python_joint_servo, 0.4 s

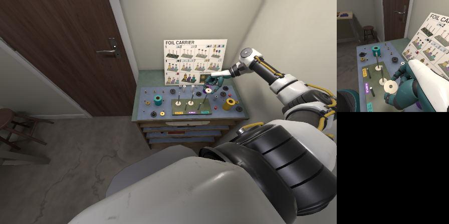R joints 0 73 84 119 -72 -29, 375 -449 156, -24 49 -84, 90 44 0, 19, tips 15 23 124, 14 70 125, 7 44 66, -10 42 59, -21 41 53. Torso joints 404. Base. Camera 57 -36 672, 47 -22 -86, -42 -91 0
arm.servo_j([0.003, 1.268, 1.469, 2.077, -1.260, -0.505])
arm.gripper.move(0.019)
arm.move_thumb(0.015, 0.023, 0.124)
arm.move_index(0.014, 0.070, 0.125)
arm.move_middle(0.007, 0.044, 0.066)
arm.move_ring(-0.010, 0.042, 0.059)
arm.move_little(-0.021, 0.041, 0.053)
torso.move(0.404)
base.move(0.000, 0.000, 0.000)

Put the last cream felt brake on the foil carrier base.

arm.servo_j([0.010, 1.248, 1.461, 2.056, -1.268, -0.507])
arm.gripper.move(0.004)
arm.move_thumb(0.015, 0.027, 0.123)
arm.move_index(0.015, 0.066, 0.125)
arm.move_middle(0.007, 0.044, 0.067)
arm.move_little(-0.021, 0.040, 0.054)
